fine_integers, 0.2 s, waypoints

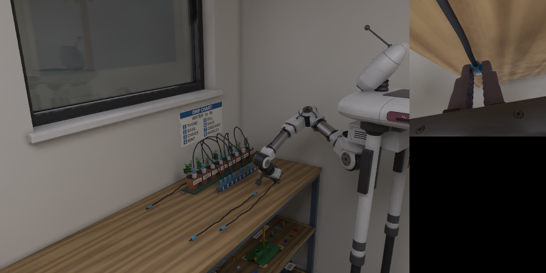R 628 55 912, 12 -69 -72, 98 17 0, 13. Base. Camera -434 1386 1660, 75 -60 -28, -63 -77 -3
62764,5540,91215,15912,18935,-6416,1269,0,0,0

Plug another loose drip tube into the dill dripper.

63662,4822,93077,17576,18913,-5981,0,8,6,2
